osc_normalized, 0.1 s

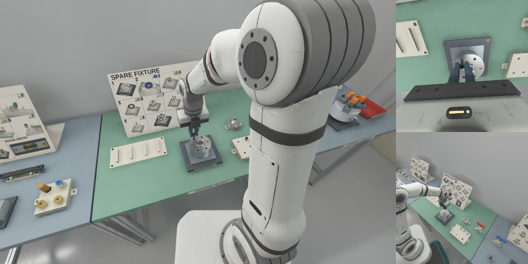R 446 167 963, -1 0 -100, 29 -96 0, 12. Camera 1 150 1489, 65 0 -76, 0 -100 0

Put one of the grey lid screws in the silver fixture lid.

[0.007, 0.000, -0.007, 0.000, 0.000, 0.000, 0.87]
